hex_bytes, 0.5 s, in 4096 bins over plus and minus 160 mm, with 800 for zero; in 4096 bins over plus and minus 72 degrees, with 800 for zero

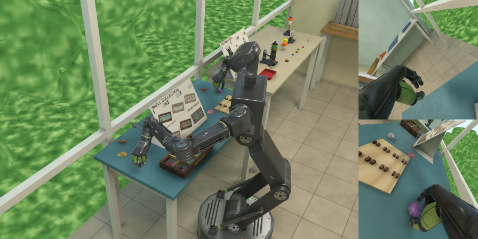R 306 1379 2356, 0 100 0, -70 0 -72, 34, tips 15 13 124, 15 80 126, 6 43 75, -10 41 66, -22 39 60. L -204 1292 1433, 8 99 -13, 56 6 82, 13, tips 15 -33 125, 24 -61 126, 6 -61 126, -10 -41 66, -22 -39 59. Base. Camera 1398, 0 57 82, 100 0 0

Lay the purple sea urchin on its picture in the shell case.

8017F8846800800800A3D800800800800800800800800800800800800800800800800800800800800800DCB800800800800800800800800800800800800800800800800800800
